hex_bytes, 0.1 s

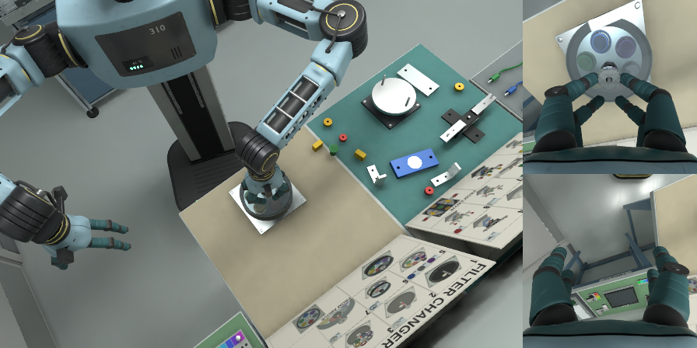R -423 761 189, 0 100 0, 96 0 28, 112, tips 19 -66 131, 19 66 131, -19 66 131, -19 -66 131. L -77 913 355, 0 100 0, 96 0 29, 26, tips 19 20 131, 19 -22 131, -19 -16 130, -19 16 130. Base. Camera 995, -9 91 40, 100 10 0

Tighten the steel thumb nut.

800800800800800800000800800800800800800800800800800800800800800800800800800E9E800800800800800800800800800800800800800800800
